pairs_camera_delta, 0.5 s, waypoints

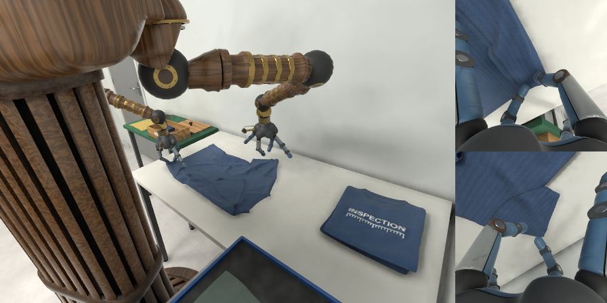R 214 -2 1248, 14 84 52, 68 -46 57, 30, tips 0 -25 179, 146 0 158, 0 24 179, -146 0 157. L -340 54 1372, 13 85 50, -69 45 -57, 20, tips 0 20 179, 145 0 158, 0 -20 179, -144 0 159. Base. Camera 694, -8 -88 -47

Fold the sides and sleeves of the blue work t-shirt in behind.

R: position x=+38 y=-7 z=+35 rotation rx=-0.6 ry=+0.6 rz=+0.8 grip=-1 thumb thumb_x=+0 thumb_y=+0 thumb_z=+0 index index_x=+0 index_y=+0 index_z=+0 middle middle_x=+0 middle_y=+0 middle_z=+0 ring ring_x=+0 ring_y=+0 ring_z=+0 | L: position x=+2 y=+13 z=+7 rotation rx=-0.1 ry=+0.0 rz=+0.0 grip=-1 thumb thumb_x=+0 thumb_y=+0 thumb_z=+0 index index_x=+2 index_y=+0 index_z=-1 middle middle_x=+0 middle_y=+0 middle_z=+0 ring ring_x=-2 ring_y=+0 ring_z=-2 | base forward=+0 left=+0 turn_left=+0.0
